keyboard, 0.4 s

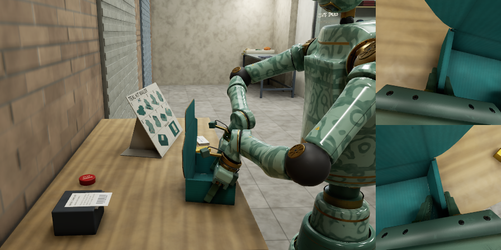R 100 485 1152, -45 87 17, 16 -11 98, 32. L 65 501 927, -45 89 6, 15 1 99, 9. Base. Camera 525, 0 27 96, 100 0 0

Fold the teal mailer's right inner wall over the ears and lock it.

R> d1 r3 w4 k7 j1 x14 L> x9
